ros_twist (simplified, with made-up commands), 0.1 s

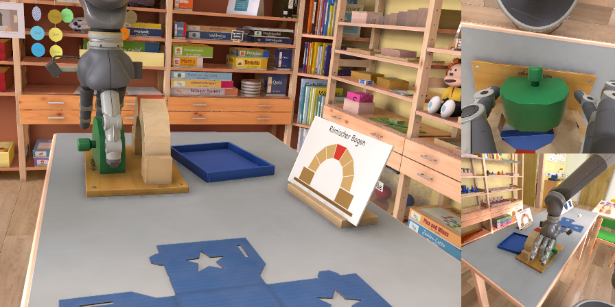R 474 157 795, 1 0 -100, -26 97 0, 142, tips 0 -84 176, 30 121 160, 0 81 179, -30 124 157. Base. Camera 596 -748 1041, 12 95 -28, 99 -11 7

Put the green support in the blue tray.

twist: {linear: {x: 0.000, y: 0.000, z: 0.004}, angular: {x: 0.00, y: 0.01, z: 0.04}}
gripper: {position: 0.131}
thumb: {thumb_x: 0.000, thumb_y: 0.064, thumb_z: 0.000}
index: {index_x: 0.000, index_y: 0.000, index_z: 0.000}
middle: {middle_x: 0.000, middle_y: -0.056, middle_z: -0.005}
ring: {ring_x: 0.000, ring_y: 0.000, ring_z: 0.000}
cmd_vel: {linear: {x: 0.000, y: 0.000}, angular: {z: 0.00}}
